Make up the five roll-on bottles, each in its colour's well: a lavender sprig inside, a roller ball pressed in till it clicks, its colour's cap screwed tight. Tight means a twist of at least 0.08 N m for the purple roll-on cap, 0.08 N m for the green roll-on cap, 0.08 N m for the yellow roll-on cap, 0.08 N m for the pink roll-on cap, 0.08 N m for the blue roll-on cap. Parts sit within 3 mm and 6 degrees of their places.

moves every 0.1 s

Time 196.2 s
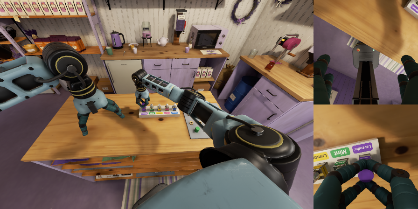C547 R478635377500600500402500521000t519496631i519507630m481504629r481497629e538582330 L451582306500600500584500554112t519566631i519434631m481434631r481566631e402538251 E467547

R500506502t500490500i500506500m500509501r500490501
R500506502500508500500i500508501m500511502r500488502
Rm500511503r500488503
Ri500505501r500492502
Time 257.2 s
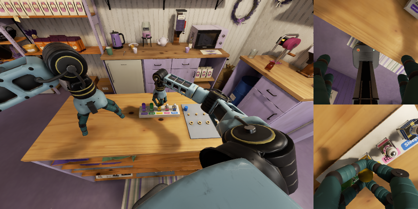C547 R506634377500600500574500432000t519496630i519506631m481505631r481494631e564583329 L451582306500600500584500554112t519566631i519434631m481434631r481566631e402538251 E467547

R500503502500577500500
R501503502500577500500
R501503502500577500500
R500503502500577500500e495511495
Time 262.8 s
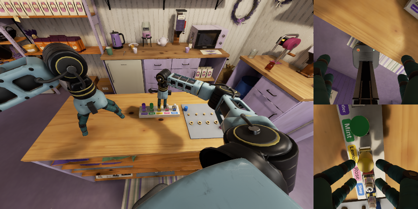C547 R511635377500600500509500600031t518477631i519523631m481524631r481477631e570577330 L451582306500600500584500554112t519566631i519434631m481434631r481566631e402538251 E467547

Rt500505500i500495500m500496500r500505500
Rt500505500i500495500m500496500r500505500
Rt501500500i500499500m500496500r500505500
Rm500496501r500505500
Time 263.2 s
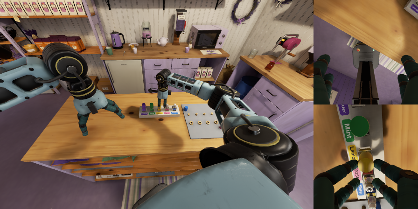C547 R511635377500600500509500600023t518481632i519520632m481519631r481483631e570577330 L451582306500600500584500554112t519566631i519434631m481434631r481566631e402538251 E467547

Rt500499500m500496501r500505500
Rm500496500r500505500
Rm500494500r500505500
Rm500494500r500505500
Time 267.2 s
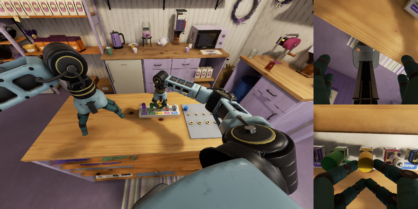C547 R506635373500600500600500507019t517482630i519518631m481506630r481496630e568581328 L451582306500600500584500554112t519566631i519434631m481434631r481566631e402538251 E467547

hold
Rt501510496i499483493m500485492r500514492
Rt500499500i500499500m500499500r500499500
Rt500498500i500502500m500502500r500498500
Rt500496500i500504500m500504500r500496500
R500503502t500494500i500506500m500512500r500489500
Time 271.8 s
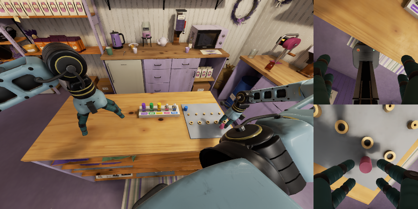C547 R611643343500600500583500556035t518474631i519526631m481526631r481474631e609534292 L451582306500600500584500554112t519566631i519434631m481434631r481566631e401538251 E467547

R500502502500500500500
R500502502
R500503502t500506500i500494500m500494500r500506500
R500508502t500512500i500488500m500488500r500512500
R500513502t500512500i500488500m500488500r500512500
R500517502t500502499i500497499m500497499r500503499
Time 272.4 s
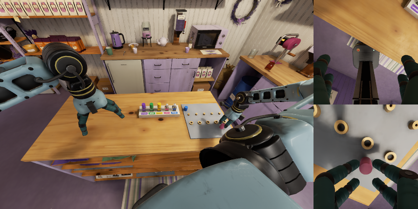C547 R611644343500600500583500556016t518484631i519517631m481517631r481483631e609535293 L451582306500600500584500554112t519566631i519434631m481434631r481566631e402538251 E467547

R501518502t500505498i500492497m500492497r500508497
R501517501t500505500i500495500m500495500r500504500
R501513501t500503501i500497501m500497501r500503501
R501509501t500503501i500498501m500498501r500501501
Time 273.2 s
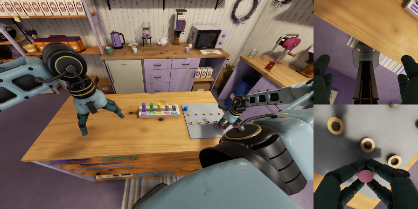C547 R611649343500600500583500556000t518493632i519508631m481508631r481491631e609538295 L451582306500600500584500554112t519566631i519434631m481434631r481566631e401538251 E467547

Rr500505500
R500501502t500504498i500496498m500496498r500502499
R499492502500499500500t500508496i500490495m500490495r500508496
R495482504500497500500t500511494i500485492m500485492r500513493
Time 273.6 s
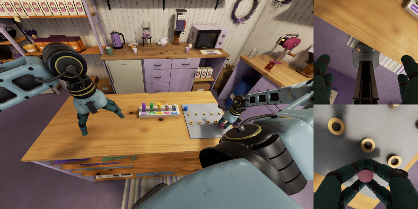C547 R611649343500600500583500556000t519494631i519507632m481506631r481493631e609537295 L451582306500600500584500554112t519566631i519434631m481434631r481566631e402538251 E467547

R480475510500491500500t500512494i500482491m500483491r500516492e501485487
R462473516500484500500
R446475523500479501500
R438477526500477501500
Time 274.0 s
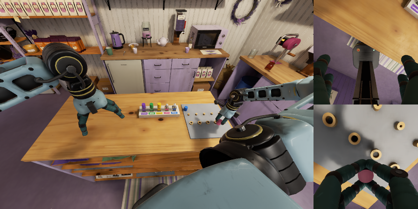C547 R601641347500600500575500566000t519495631i519506631m481505631r481494630e609535294 L451582306500600500584500554112t519566631i519434631m481434631r481566631e401538251 E467547

R434480528500476500500
R432482528500476500500
R431484528500476500500
R431485528500477501500
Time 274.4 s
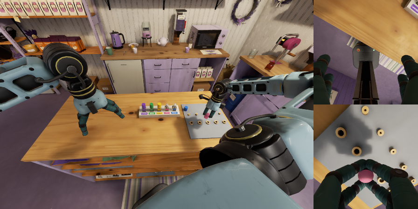C547 R583635354500600500558500582000t519495631i519506631m481505631r481494630e608539299 L451582306500600500584500554112t519566631i519434631m481434631r481566631e402538251 E467547

R430485528500477501500
R430486528500477501500
R430487529500476501500
R430488529501476500500
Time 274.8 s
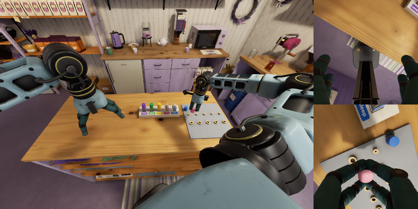C547 R559629363500600499532501595000t519495631i519506631m481505631r481494630e604552308 L451582306500600500584500554112t519566631i519434631m481434631r481566631e402538251 E467547

R430489529501476500500
R430490529501477500500
R431491528500477500500
R433493527500476500500
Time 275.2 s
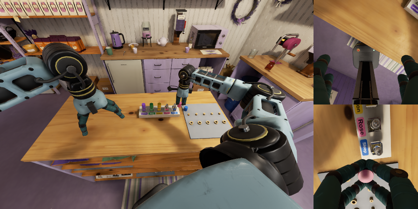C547 R537625372500600500507500600000t519495631i519506631m481505631r481494630e591569320 L451582306500600500584500554112t519566631i519434631m481434631r481566631e402538251 E467547

R442497523500476500500
R455501518501477500500
R472503511501483501500
hold
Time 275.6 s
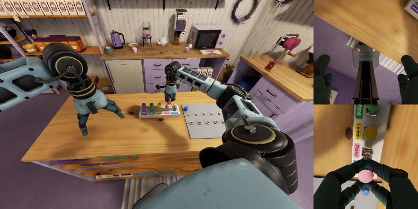C547 R521624377500600499483501598000t519495631i519506631m481505631r481494630e577575327 L451582306500600500584500554112t519566631i519434631m481434631r481566631e402538251 E467547

hold
R499503503
hold
hold
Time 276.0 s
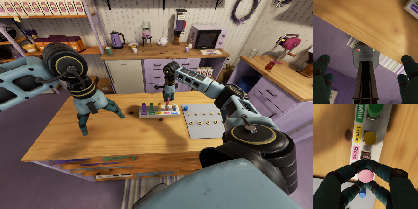C547 R520625378499600500479500598000t519495631i519506631m481505631r481494630e576576327 L451582306500600500584500554112t519566631i519434631m481434631r481566631e402538251 E467547

R500505502500493500500
R501507502500486499500
R501511501500480499500
R501513502500477499500
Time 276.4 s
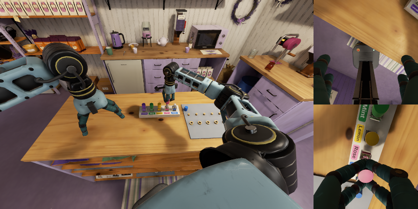C547 R520626378500600500468500595000t519495631i519506631m481505631r481494630e576576327 L451582306500600500584500554112t519566631i519434631m481434631r481566631e402538251 E467547

R500515502500476500500
R500515502500476500500
R500516501500478500500
R500516501500481500500
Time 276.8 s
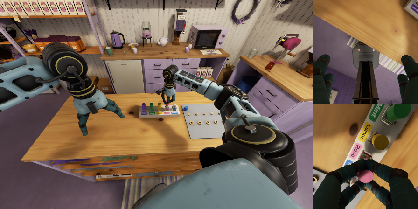C547 R520630378500600500445500584000t519495631i519506631m481505631r481494630e576577327 L451582306500600500584500554112t519566631i519434631m481434631r481566631e402538251 E467547

R500515502500487500500
R500514502
R500511502
hold
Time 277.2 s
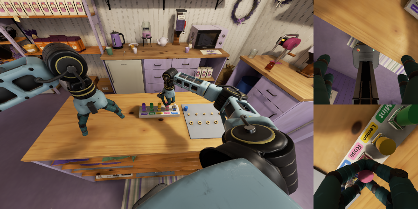C547 R520634378500600500436500577000t519495631i519506631m481505631r481494630e575577327 L451582306500600500584500554112t519566631i519434631m481434631r481566631e402538251 E467547

hold
hold
hold
R500504502499523500500t500513494i500481490m500483491r500516492
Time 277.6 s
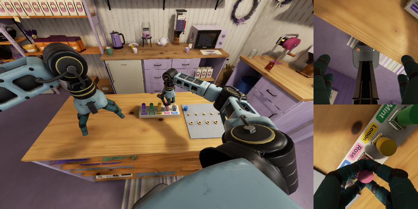C547 R520634378500600501436500577000t519495631i519506631m481505631r481494630e575578327 L451582306500600500584500554112t519566631i519434631m481434631r481566631e402538251 E467547

R500504502499546500500i500480489m500482490r500517491
R500503502499566500500m500481490r500518491
R500503502500574500500
R501503502500577500500
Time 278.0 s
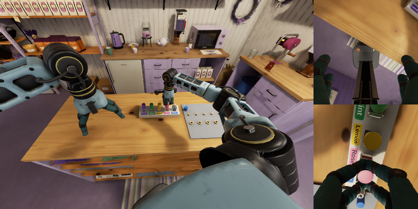C547 R520634378500600500487500599000t519497630i519504630m481503630r481496630e575579327 L451582306500600500584500554112t519566631i519434631m481434631r481566631e402538251 E467547

R501503502500578500500m500484491
R501503502500578500500t499512494
R500503502500577500500r500515491
R500503502500577500500
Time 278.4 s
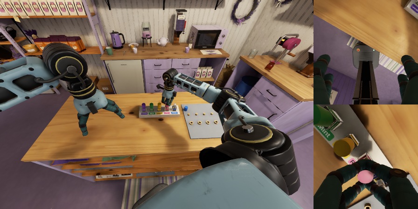C547 R520634378500600500565500576000t519497631i519504630m481503630r481496630e575580326 L451582306500600500584500554112t519566631i519434631m481434631r481566631e402538251 E467547

R500503502500577500500
R500503502500577500500
R500503502500578500500
R500503502500578500500
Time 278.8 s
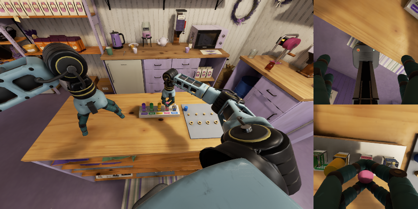C547 R520634378500600500600500504000t519497631i519504630m481503630r481496629e574582326 L451582306500600500584500554112t519566631i519434631m481434631r481566631e402538251 E467547

R500503502500578500500
R500503502500577500500
R500503502500577500500
R500503502500577500500
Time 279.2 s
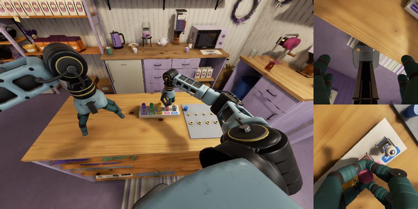C547 R520634378500600500570500429000t519497631i519504630m481503630r481497629e574584325 L451582306500600500584500554112t519566631i519434631m481434631r481566631e402538251 E467547

R500503502500577500500
R500503502500578500500
R500503502500578500500e496511496
R500503502500578501500
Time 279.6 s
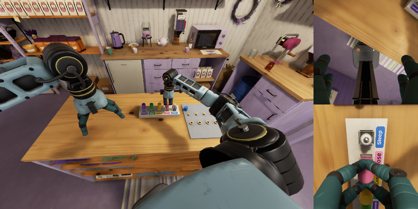C547 R520635378500600501494501400000t519497631i519504630m481503630r481497629e573586324 L451582306500600500584500554112t519566631i519434631m481434631r481566631e402538251 E467547

R501503502500577501500
R501503502499577501500
R500503502499577500500
R500503502499578500500e491513495
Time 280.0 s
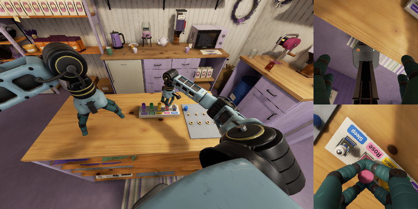C547 R520634378500600501422500437000t519497631i519504630m481503630r481497629e571589323 L451582306500600500584500554112t519566631i519434631m481434631r481566631e402538251 E467547

R500503502500578500500
R501504502500577500500
R500505502500574500500t500512494r500514492
R500506502500557500500t500506496i500489494m500489494r500509495
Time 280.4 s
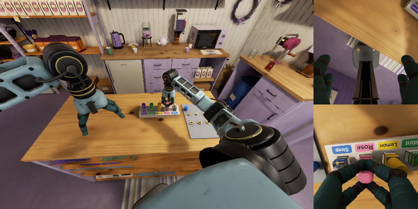C547 R520635378500600500401500515000t519497631i519504630m481503630r481497629e568593321 L451582306500600500584500554112t519566631i519434631m481434631r481566631e402538251 E467547

R500507502500537500500t500496499i500501498m500501498r500498500
R500507502500519500500t499490501i500510501m500510501r500490502
R501506502t499489501i500512501m500512501r500488502
Rt499490502i500513503m500513502r500488503
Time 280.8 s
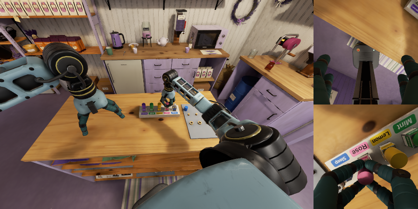C547 R520636378500600500411500546004t519489631i519509630m481510630r481490630e567595321 L451582306500600500584500554112t519566631i519434631m481434631r481566631e402538251 E467547

Rt500496501i500510502m500507501r500492502
Rt500499500i500503500m500502500r500498500
Rt500501500i500499500m500499500r500501500
hold
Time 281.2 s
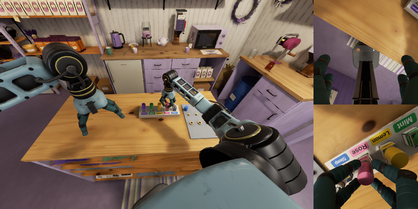C547 R520636378500600501412500547015t518485631i519516631m481516631r481484631e567595320 L451582306500600500584500554112t519566631i519434631m481434631r481566631e402538251 E467547

hold
R500501503500477500500
R500500503500453500500
R500499502500434500500e509489505
